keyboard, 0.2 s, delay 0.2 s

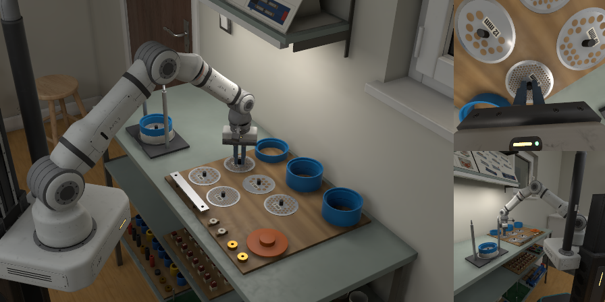R 46 1069 1590, 0 100 1, -100 0 8, 11. Base. Camera 1099, 0 54 84, 100 0 0

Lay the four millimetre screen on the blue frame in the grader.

> r9 x11
